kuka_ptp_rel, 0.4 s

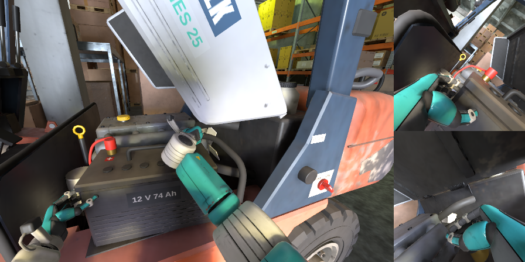R joints 84 5 -30 48 -34 -59 133, 616 -158 225, 97 8 -22, 12 -98 16, 2, tips 10 19 82, 13 26 79, 3 35 81, -8 70 81, -19 68 68. L joints 39 27 -25 107 -7 -33 133, 495 102 150, 66 -74 9, -75 -67 1, 38, tips 11 -7 82, 14 -53 83, 3 -56 83, -8 -54 80, -18 -47 72. Torso joints 156. Head -20 20. Camera 161 -23 393, 88 -33 -34, -34 -94 1

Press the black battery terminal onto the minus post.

R: GRIP(32.6)
R: SET_thumb({thumb_x -2.4, thumb_y -17.6, thumb_z -0.6})
R: SET_index({index_x 1.2, index_y 10.8, index_z 4.5})
R: SET_middle({middle_x 0.1, middle_y 22.7, middle_z 1.5})
L: GRIP(22.3)
